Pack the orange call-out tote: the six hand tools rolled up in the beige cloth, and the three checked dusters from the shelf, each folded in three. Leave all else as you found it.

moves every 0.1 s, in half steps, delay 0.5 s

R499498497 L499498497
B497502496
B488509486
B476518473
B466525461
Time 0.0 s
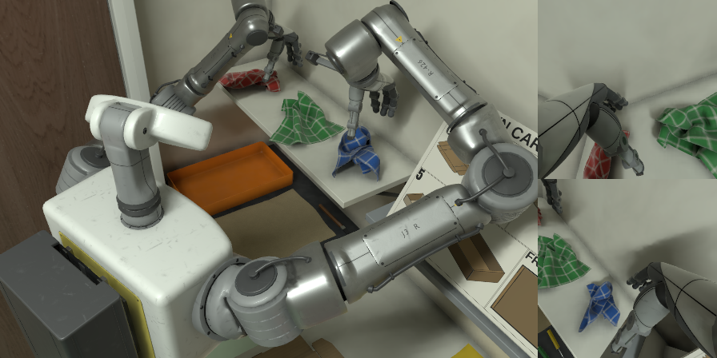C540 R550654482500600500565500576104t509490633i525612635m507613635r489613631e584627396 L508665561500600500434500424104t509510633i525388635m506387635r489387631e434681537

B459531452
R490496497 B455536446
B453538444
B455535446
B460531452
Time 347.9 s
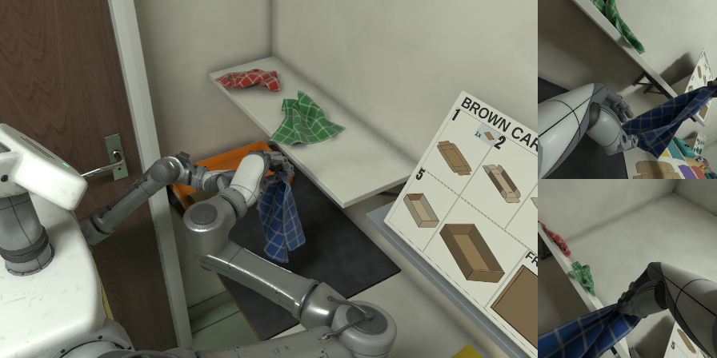C540 R505676466567550555514419558000t517543636i526556636m506554635r489552632e535687369 L488720488553521417416500446033t515474634i525425635m506424636r489424631e367749480

Rt503521493 L512498468498508499500
Rt503521493 L510496471498506499500
Rt503521493 L509496477500504500500
Rt503521493 L507498481500504500500
Rt503521493
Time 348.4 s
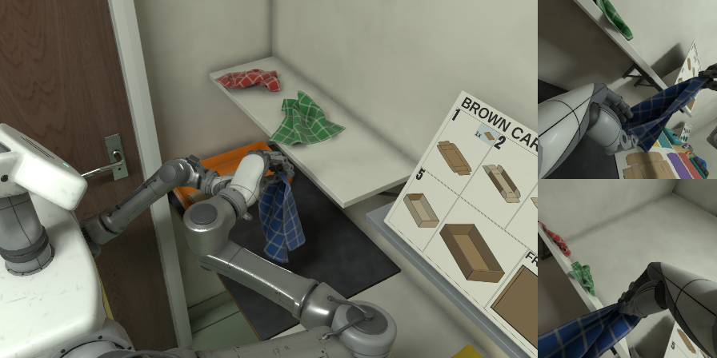C540 R505676466567550555514419558000t517543636i526556636m506554635r489552632e535687369 L493720479543518412410500456033t515474634i525425635m506424636r489424631e373749481

Rt503521493
Rt503521493 L499498497
Rt503521493
Rt503521493
Rt503521493
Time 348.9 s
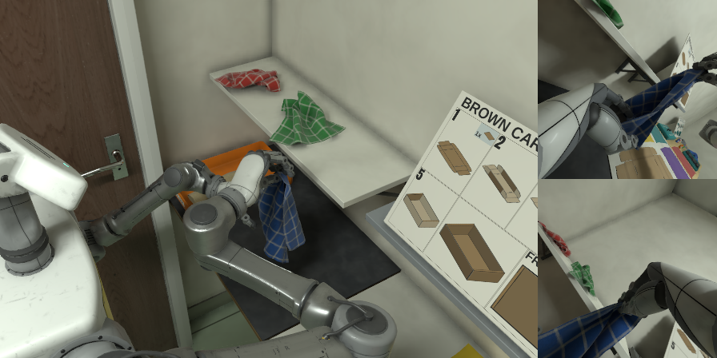C540 R505676466567550555514419557000t517543636i526556636m506554635r489552632e535687369 L495720474539518410408500460033t515474634i525425635m506424636r489424631e376750481

Rt503521493 Lt500497500i500502500m500504499r500503500
Rt503521493 Lt501496500i500504500m500506499r500505500
Rt503521493 Lt501496500m500505500
Rt503521493 Lt501496500i500504500m500504500r500505500
Rt503521493 Li500504500m500504500r500505500
Rt503521493 Lt500497500i500504500m500505500r500505500
Rt503521493 Lt500497500i500504500m500505500r500505500
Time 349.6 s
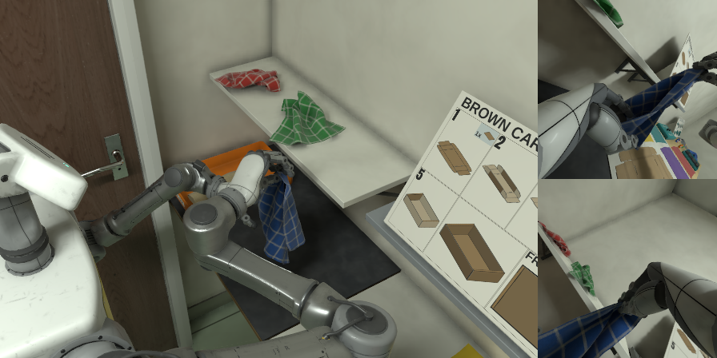C540 R505676466567550555514419557000t517543636i526556636m506554635r489552632e535687369 L495720474539518410408500460032t515473634i525425635m506425636r489425631e376750481

Rt503521493 Lt501497500i500504500m500505500r500505500
Rt503521493 Lt501497500i500504500m500505500r500505500
Rt503521493 Lt501497500i500504500m500505500r500505500
Rt503521493 Lt501497500i500504500m500505500r500505500
Rt503521493 Lt501497500i500505500m500505500r500505500
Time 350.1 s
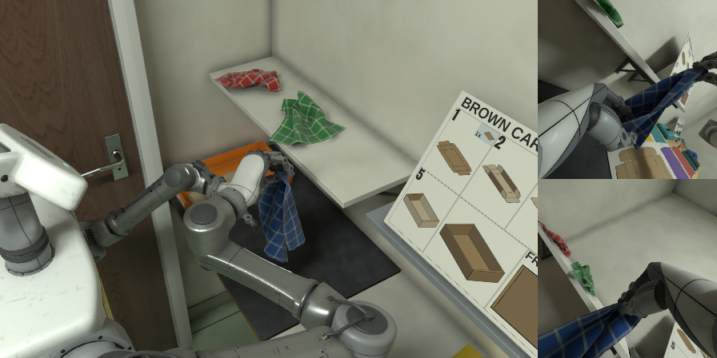C540 R505676466567550555514419557000t517543636i526556636m506554635r489552632e535687369 L495720474539518410408500460018t516467634i525432635m506434635r489434631e376750481

Rt503521493 Lt501497500i500505500m500504500r500504500
Rt503521493 Lt501497500i500505500m500505500r500505500
Rt503521493 Lt501497501i500505500m500505500r500505500
Rt503521493 Lt501497501i500505500
Rt503521493 Lt501495500i500505499
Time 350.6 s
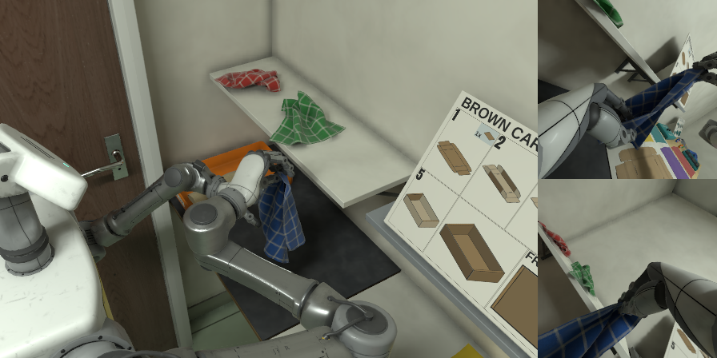C540 R505676466567550555514419557000t517543636i526556636m506554635r489552632e535687369 L495720474539518410408500460007t516463634i525438635m506441635r489441631e376750481

Rt503521493 Lt501493500i500505499
Rt503521493 Lt501494499i499502499
Rt503521493 Lt501490497i498505498m500505498
Rt503521493 Lt502484495i497509497m500506497
Rt503521493 Lt503479493i497510496m499507496
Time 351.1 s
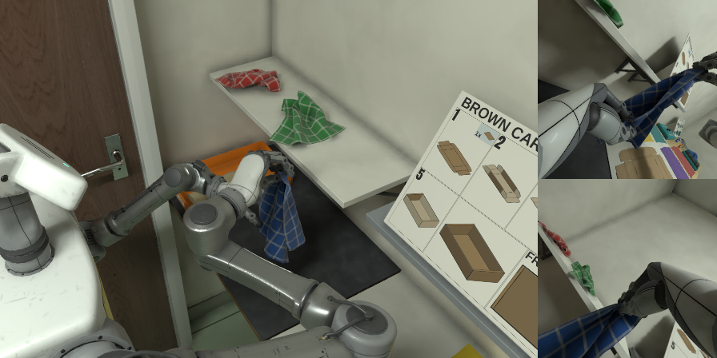C540 R505676466567550555514419557000t517543636i526556636m506554635r489552632e535687369 L495720474539518410408500460000t517460635i525444636m506447636r489448631e376750481

Rt503521493 Lt503479493
Rt503521493 Lt502480493
Rt503521493 Lt502481493
Rt503521493 Lt502481493
Rt503521493 Lt502481493
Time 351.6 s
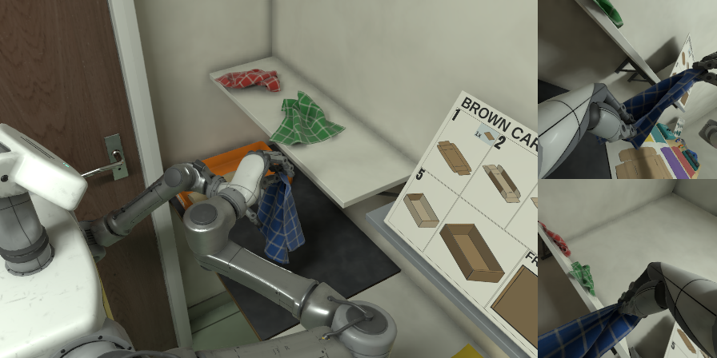C540 R505676466567550555514419558000t517543636i526556636m506554635r489552632e535687369 L495719474539517410408500460000t517459636i525447635m507447637r489449631e376750481

Rt503521493 Lt502481494
Rt503521493e494520499 Lt502481494
Rt503521493e478568498 Lt502481493
R499498497t503521493e461606500 Lt502481493
Rt503521493e445618502 Lt502481493
Rt503521493e434616505 Lt502481493
Rt503521493e423612508 Lt502481494
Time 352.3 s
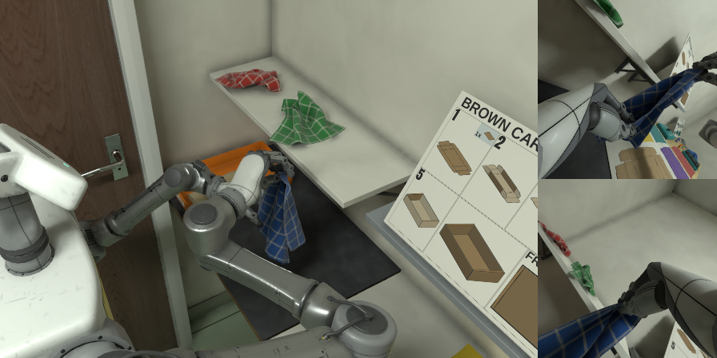C540 R505676466567550555514419558000t517543636i526556636m506554635r489552632e535689369 L495719474539518410408500460000t517458636i525446636m506447636r489449631e376750481

Rt503521493e412606510 Lt502481494
Rt503521493e403598514 Lt502481493
Rt503521493e394588518 Lt502481493
Rt503521493e391574519 Lt502481493
Rt503521493e424546510 Lt502481493
